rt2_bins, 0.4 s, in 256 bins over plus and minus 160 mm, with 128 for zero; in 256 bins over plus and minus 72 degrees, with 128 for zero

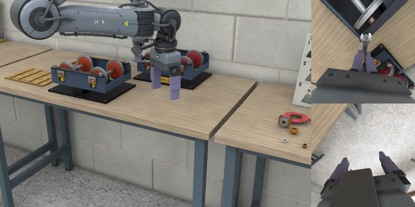R 160 -247 210, 0 0 -100, 0 -100 0, 94. L 377 323 130, -1 3 -100, 42 91 2, 13. Base. Camera -439 -1191 638, 47 79 -39, 86 -52 0

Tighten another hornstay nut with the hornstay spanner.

0 128 128 128 128 128 128 0 123 119 128 128 128 102 239 128 128 128
